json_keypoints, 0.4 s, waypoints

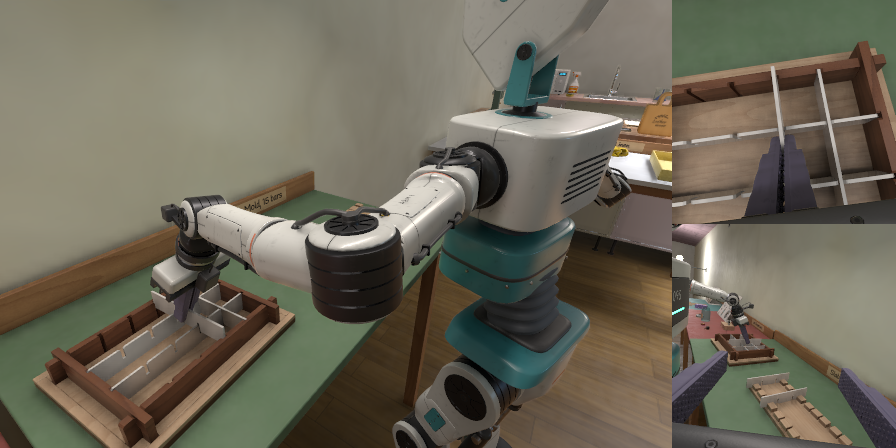R 325 -237 325, 23 97 -7, 97 -23 3, 128. L 339 615 73, 40 16 -90, 38 -93 1, 3. Base. Camera -266 721 538, 70 -56 -44, -61 -79 2
{"right": {"points": [297.0, -353.0, 333.2, 252.9, -219.6, 322.5, 396.8, -253.7, 327.1]}, "left": {"points": [291.0, 596.6, 181.8, 343.1, 604.7, 73.4, 334.6, 625.8, 73.3]}, "base": [0.0, 0.0, 0.000]}

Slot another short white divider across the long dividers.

{"right": {"points": [296.9, -353.1, 333.2, 252.8, -219.7, 322.5, 396.7, -253.7, 327.2]}, "left": {"points": [290.7, 596.1, 163.7, 341.9, 605.4, 55.1, 334.3, 623.9, 55.0]}}
